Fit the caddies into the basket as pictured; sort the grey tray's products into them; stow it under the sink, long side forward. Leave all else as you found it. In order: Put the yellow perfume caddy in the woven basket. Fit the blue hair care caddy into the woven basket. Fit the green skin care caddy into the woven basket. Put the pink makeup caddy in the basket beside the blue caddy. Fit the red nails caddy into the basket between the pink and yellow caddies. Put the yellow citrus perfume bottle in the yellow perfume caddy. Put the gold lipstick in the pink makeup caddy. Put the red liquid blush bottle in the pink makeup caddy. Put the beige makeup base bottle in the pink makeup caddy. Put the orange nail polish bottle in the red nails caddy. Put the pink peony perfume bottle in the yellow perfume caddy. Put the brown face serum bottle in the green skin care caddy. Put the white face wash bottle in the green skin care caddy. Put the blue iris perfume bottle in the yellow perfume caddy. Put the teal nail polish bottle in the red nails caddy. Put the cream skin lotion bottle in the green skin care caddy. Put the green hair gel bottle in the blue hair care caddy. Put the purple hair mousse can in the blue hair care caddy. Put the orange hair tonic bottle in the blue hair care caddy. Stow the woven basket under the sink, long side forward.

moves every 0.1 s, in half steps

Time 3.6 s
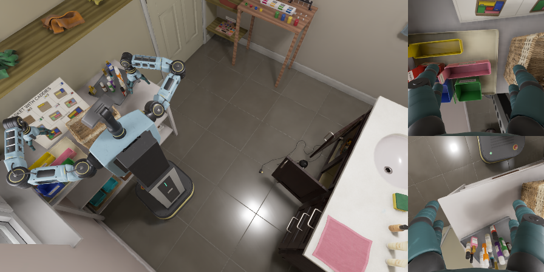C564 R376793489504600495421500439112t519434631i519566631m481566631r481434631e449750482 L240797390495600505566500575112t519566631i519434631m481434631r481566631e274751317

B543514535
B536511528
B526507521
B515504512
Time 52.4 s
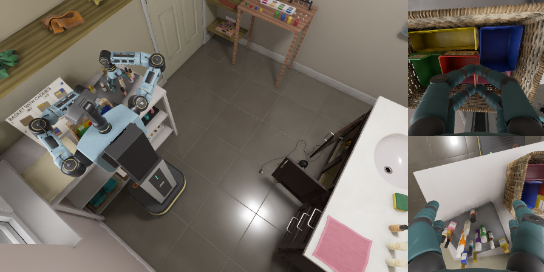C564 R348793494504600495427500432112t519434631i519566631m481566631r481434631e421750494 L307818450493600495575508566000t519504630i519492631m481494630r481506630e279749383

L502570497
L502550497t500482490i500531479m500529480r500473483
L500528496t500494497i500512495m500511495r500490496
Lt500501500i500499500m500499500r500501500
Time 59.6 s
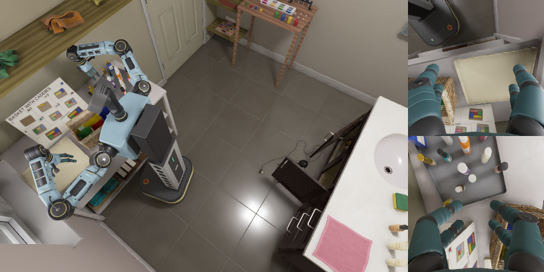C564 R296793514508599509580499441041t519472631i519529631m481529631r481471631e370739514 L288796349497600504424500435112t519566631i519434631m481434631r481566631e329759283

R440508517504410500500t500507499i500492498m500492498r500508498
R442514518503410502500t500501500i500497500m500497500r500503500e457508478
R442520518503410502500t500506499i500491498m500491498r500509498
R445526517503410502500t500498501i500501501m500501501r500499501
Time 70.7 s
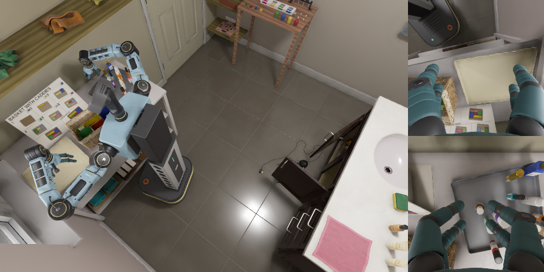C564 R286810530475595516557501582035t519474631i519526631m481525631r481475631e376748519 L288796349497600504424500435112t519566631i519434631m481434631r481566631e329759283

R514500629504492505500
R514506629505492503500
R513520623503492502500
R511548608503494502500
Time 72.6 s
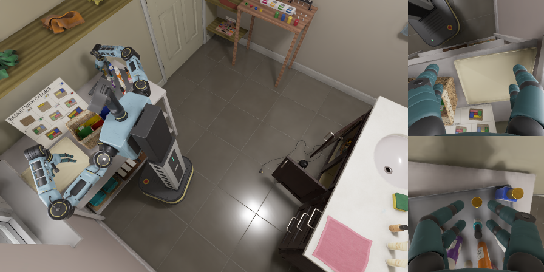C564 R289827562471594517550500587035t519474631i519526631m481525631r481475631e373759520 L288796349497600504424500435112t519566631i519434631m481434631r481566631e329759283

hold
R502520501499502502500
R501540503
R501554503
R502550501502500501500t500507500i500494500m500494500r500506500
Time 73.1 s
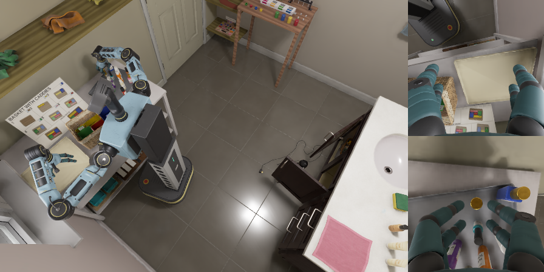C564 R289833562471594517551501586035t519474631i519526631m481525631r481475631e372762519 L288796349497600504424500435112t519566631i519434631m481434631r481566631e329759283

R503534499t500513500i500488500m500488500r500512500
Rt500512500i500488500m500488500r500512500
R503504499t500503499i500496499m500495499r500504499
Rt500506497i500490496m500491496r500508497
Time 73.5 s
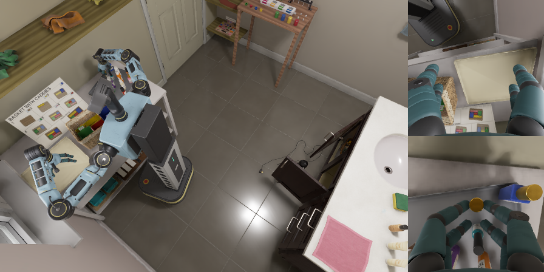C564 R289837562470594517551500586018t519484632i519518632m481515631r481485631e371763519 L288796349497600504424500435112t519566631i519434631m481434631r481566631e329759283

Rt500510495i500483493m500486494r500513494
Rt500513495i500481492m500484493r500516493
Rt500513495i500480492
hold
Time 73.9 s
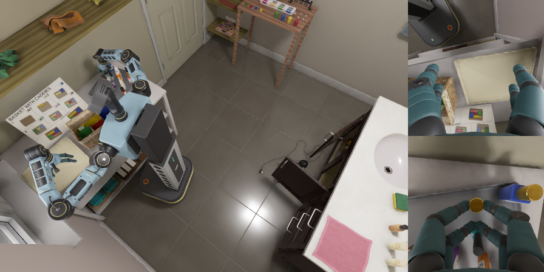C564 R289837563470594517551500586016t519485630i519517631m481505627r481494627e371764519 L288796349497600504424500435112t519566631i519434631m481434631r481566631e329759283

hold
hold
R503500499
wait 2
R503486499
R503470499
R503440499
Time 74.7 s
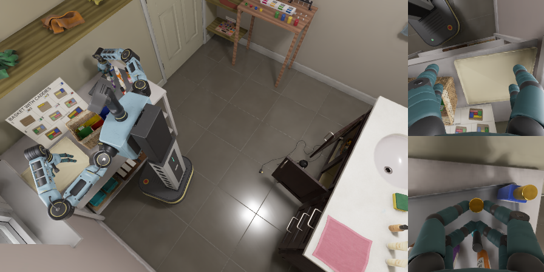C564 R289834563470594517551500586016t519485630i519517631m481505627r481494627e372763520 L288796349497600504424500435112t519566631i519434631m481434631r481566631e329759283

R502412497e512462503
R503388492500492500500e518452502
R503376483500484500500
R507374466500476500500
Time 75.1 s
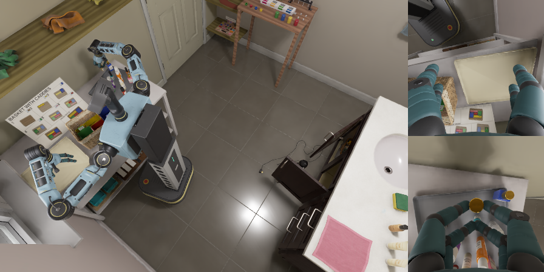C564 R290815561469594516546500589016t519485630i519517631m481505627r481494627e375755520 L288796349497600504424500435112t519566631i519434631m481434631r481566631e329759283

R508382446500468500500
R511398422498462499500
R513418400498458499500
R516444383498456499500
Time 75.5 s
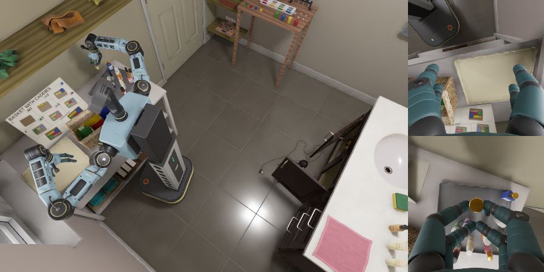C564 R291798547466594509524500597016t519485630i519517631m481505627r481494627e383750522 L288796349497600504424500435112t519566631i519434631m481434631r481566631e329759283

R517466374498452499500
R517484370498448499500e528494503
R517492367498446499500
R516498364498444499500
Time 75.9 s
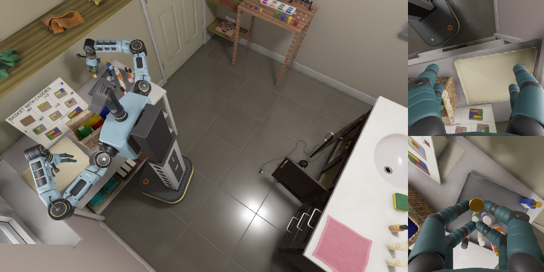C564 R294795524466594498494499600016t519485630i519517631m481505627r481494627e389749523 L288796349497600504424500435112t519566631i519434631m481434631r481566631e329759283

R516500364498444499500
R516500364497442501500
R518500365497442501500
R518500365498440499500
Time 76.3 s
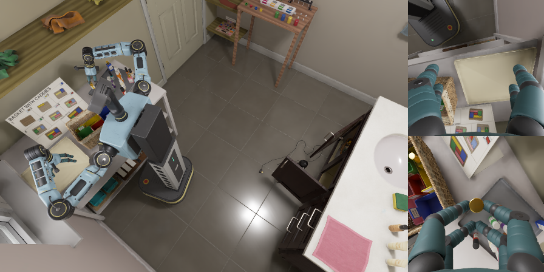C564 R296795500468594487460499592016t519485630i519517631m481505627r481494627e389749523 L288796349497600504424500435112t519566631i519434631m481434631r481566631e329759283

R518500365498440499500e470484491
R515500366498442499500
R516500364498442499500
R516500364498444499500
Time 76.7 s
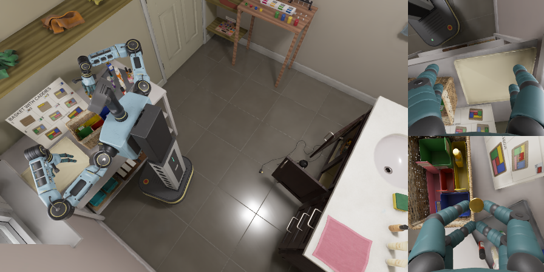C564 R299795476475594477431499572016t519485630i519517631m481505627r481494627e383746521 L288796349497600504424500435112t519566631i519434631m481434631r481566631e329759283

R516500364497444501500
R516502364496448500500e437482473
R516508364496450500500e432478465
R516524371498452499500e427488462
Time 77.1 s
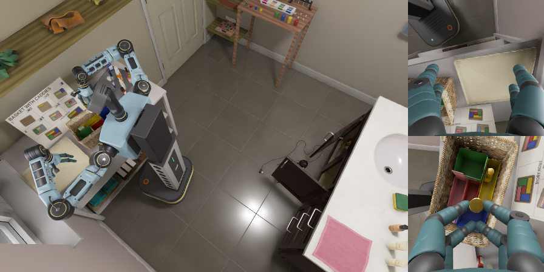C564 R301796452484594470412500547016t519485630i519517631m481505627r481494627e372742516 L288796349497600504424500435112t519566631i519434631m481434631r481566631e329759283

R516544378497456501500e425504461
R513574400497460501500e429518463
R510594424497464501500
R507596455497472501500
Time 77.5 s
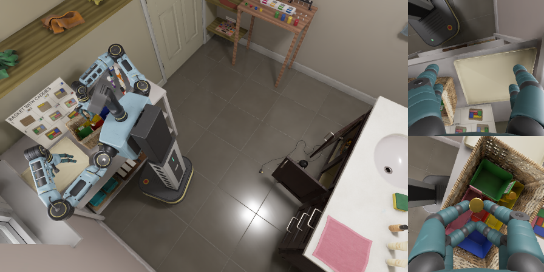C564 R303809436492594467403500524016t519485630i519517631m481505627r481494627e360744510 L288796348497600504424500435112t519566631i519434631m481434631r481566631e329759283

R506582478497480501500
R505552491
hold
hold
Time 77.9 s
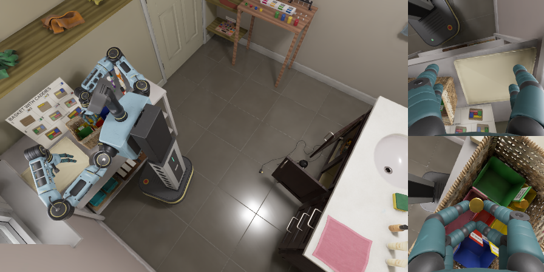C564 R303818434494594466402500518016t519485630i519517631m481505627r481494627e356749509 L288796349497600504424500435112t519566631i519434631m481434631r481566631e329759283

hold
Rt500512496i500479491
hold
hold
hold
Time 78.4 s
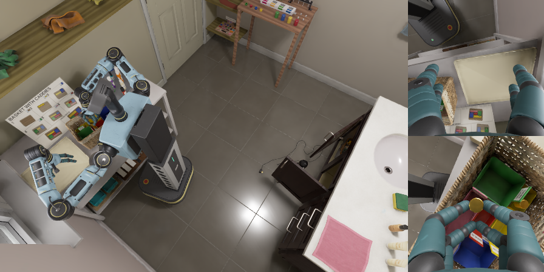C564 R303818434494594466402500518016t519485631i519516631m481505627r481494627e356749509 L288796349497600504424500435112t519566631i519434631m481434631r481566631e329759283

R501498503
hold
hold
hold
R503520499500498500500
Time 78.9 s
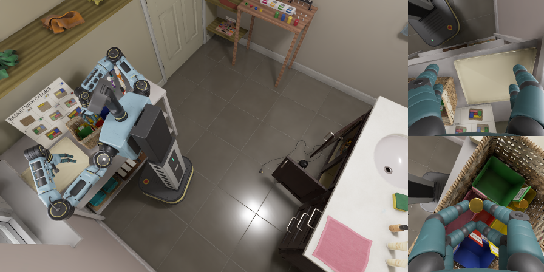C564 R303817434494594466402500518016t519485631i519516631m481505627r481494627e356749509 L288796349497600504424500435112t519566631i519434631m481434631r481566631e329759283

R501544498502498501500
R501570498
R502580501
R502574501e483526489
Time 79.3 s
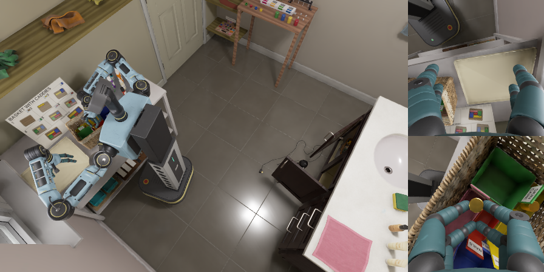C564 R303828434494594466402500517016t519485631i519516631m481505627r481494627e354754508 L288796349497600504424500435112t519566631i519434631m481434631r481566631e329759283

R503556502t500509497i500484494m500494497r500506497
R504532500t500503499i500495498m500498499r500502499
Rt500499500i500501500m500501500r500499500
R502502501t500497500i500503500m500503500r500497500
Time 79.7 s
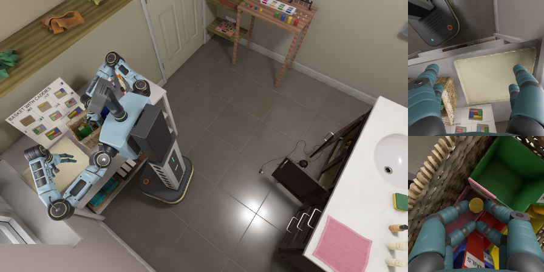C564 R303835434494594466402500517018t519484631i519518631m481506627r481493627e352756507 L288796349497600504424500435112t519566631i519434631m481434631r481566631e329759283

Rt500495500i500505500m500505500r500495500
Rt500494500i500506500m500511502r500491502
Rt500496500i500503500m500511503r500490503
Rm500510503r500491503
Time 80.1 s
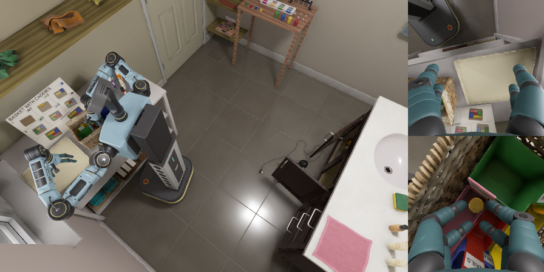C564 R303836434494594466402500518029t519478631i519523631m481515629r481485629e352756507 L288796349497600504424500435112t519566631i519434631m481434631r481566631e329759283

Ri500499500r500494502
Rm500504501r500496501
hold
hold
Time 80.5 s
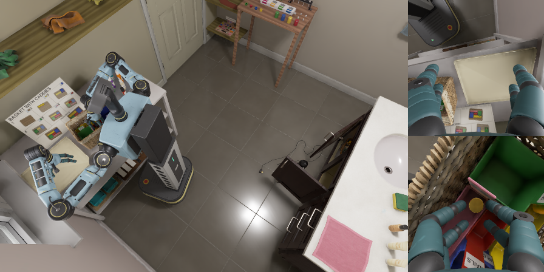C564 R303836434494594467402500518029t519477631i519522631m481521631r481479631e352756507 L288796349497600504424500435112t519566631i519434631m481434631r481566631e329759283

R503476502
R504450505t500495500i500506500m500507500r500493500
R508418517503504499500
R514400530508508498500i500505500
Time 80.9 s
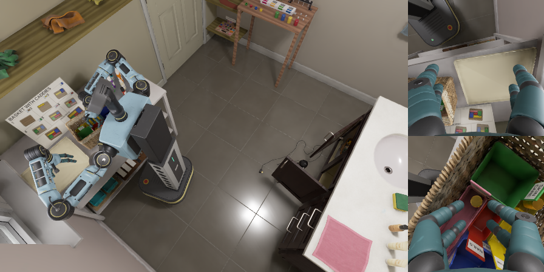C564 R304826435494594468402500519037t519473631i519527631m481526631r481474631e355753508 L288796349497600504424500435112t519566631i519434631m481434631r481566631e329759283

R522396551515516495500
R530408573520522494500e553446521
R536430593524526491500e560456525
R541454608528530489500e562464525
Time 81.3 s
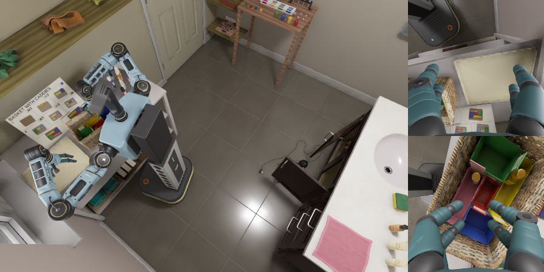C564 R308811449493598480405500532039t519472631i519528631m481528631r481472631e364744512 L288796348497600504424500435112t519566631i519434631m481434631r481566631e329759283

R546474616532532487500e558480524
R547490618533534485500e553488521
R546496620534536483500
R546498620533538481500
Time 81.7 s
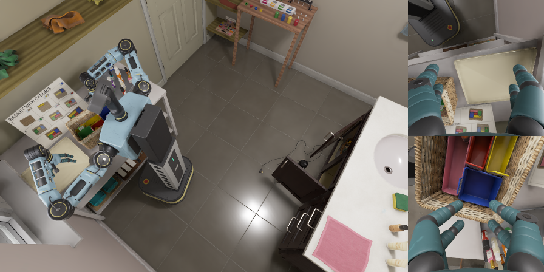C564 R316809470500600499414500551039t519472631i519528631m481528631r481472631e375741517 L288796349497600504424500435112t519566631i519434631m481434631r481566631e329759283

R546500620533540478500
R545500622532540475500
R545502622530538474500e525502509
R545500622528536473500e522502506
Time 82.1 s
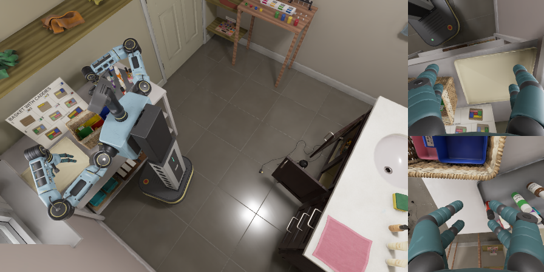C564 R324809492516598515428501570039t519472631i519528631m481528631r481472631e381743520 L288796349497600504424500435112t519566631i519434631m481434631r481566631e329759283

R547502621526534474500e522506506
R546508620523532474500e521510508
R540534610522528476500
R535558592518526478500
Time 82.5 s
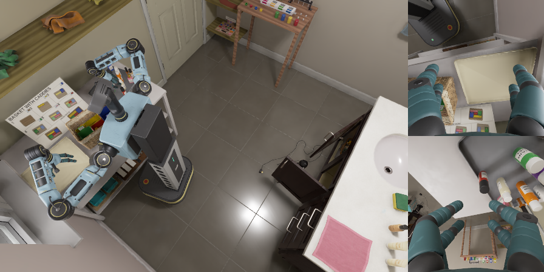C564 R332812512534592522443501582039t519472631i519528631m481528631r481472631e385744521 L288796349497600504424500435112t519566631i519434631m481434631r481566631e329759283

R525572562513520482500e482538506
R514566534509514489500
R508546514506506494500
hold
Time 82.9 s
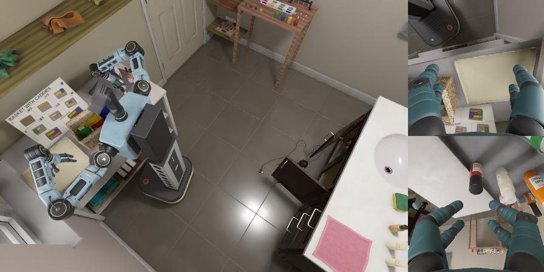C564 R334822518542588523450501587039t519472631i519528631m481528631r481472631e383750522 L288796349497600504424500435112t519566631i519434631m481434631r481566631e329759283

hold
hold
hold
R500518500
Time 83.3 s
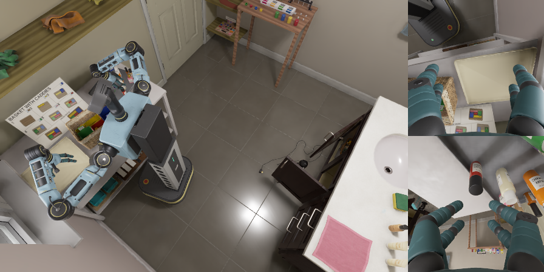C564 R335823518542588524450500587039t519472631i519528631m481528631r481472631e382750522 L288796349497600504424500435112t519566631i519434631m481434631r481566631e329759283

R500538500500502500500
R501550498e487528502
R503550499t500506500i500494500m500495500r500505500
R503534499t500512500i500488500m500489500r500511500
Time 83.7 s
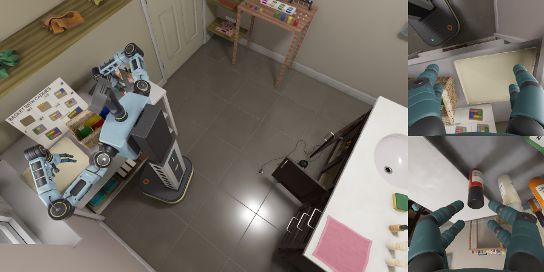C564 R334831518542587523451501587034t519476631i519525631m481526631r481474631e380754522 L288796349497600504424500435112t519566631i519434631m481434631r481566631e329759283

R503518499t500512500i500488500m500489500r500511500
Rt500501500i500498500m500498500r500502500
Rt500504498i500493497m500494498r500506498
Rt500509496i500485494m500488495r500512495
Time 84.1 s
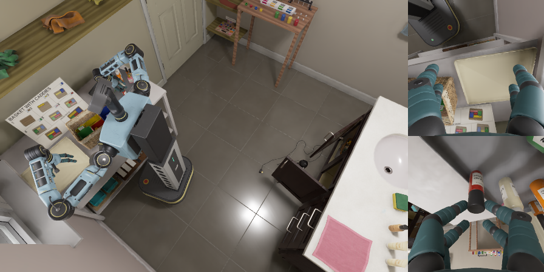C564 R335832518542588524451500587022t519481631i519520631m481518630r481482630e380755522 L288796349497600504424500435112t519566631i519434631m481434631r481566631e329759283

Rt500512495i500481492m500483493r500517493
Ri500482493
R502496501t500513496i500481493m500492497r500508497
R503486499
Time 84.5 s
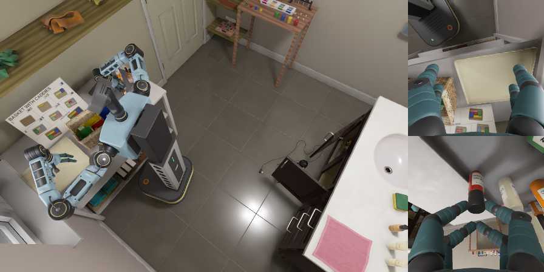C564 R334832518542588524451500587020t519483630i519519630m481506626r481494626e380755522 L288796349497600504424500435112t519566631i519434631m481434631r481566631e329759283

R503472499
R501446498i500480493
R501422498
R500396496500506500500
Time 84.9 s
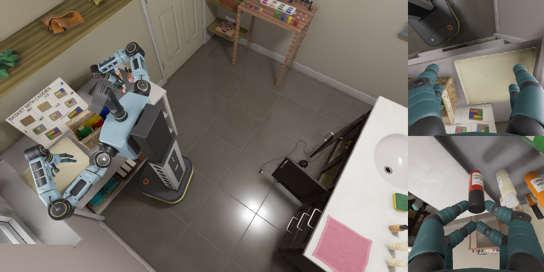C564 R334822518542588523451500587020t519483630i519519631m481506626r481494626e383753522 L288796349497600504424500435112t519566631i519434631m481434631r481566631e329759283

R500384488500514500500
R497380475500522500500
R496384457501530498500e487460487
R492396434501538498500e476456483
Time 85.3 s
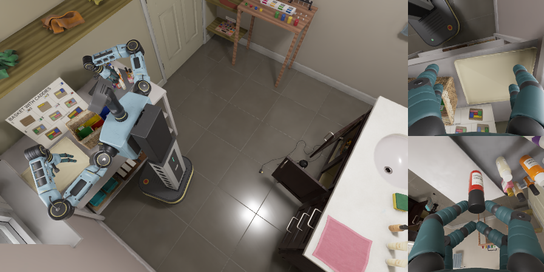C564 R334801513544588517463500593020t519483630i519519631m481506626r481494626e384747521 L288796349497600504424500435112t519566631i519434631m481434631r481566631e329759283

R488414413501544498500
R488438394501548498500
R487458384498550499500
R487478377498552499500
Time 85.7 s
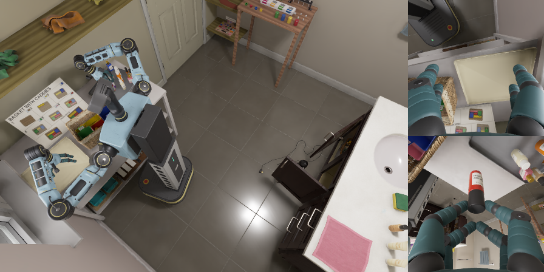C564 R331791494547588505491499600020t519483630i519519631m481506626r481494626e378741518 L288796349497600504424500435112t519566631i519434631m481434631r481566631e329759283

R486490374498554499500e456478475
R485498373498554499500e457478474
R485500373498554499500e460480473
R485500373497554501500e463484472
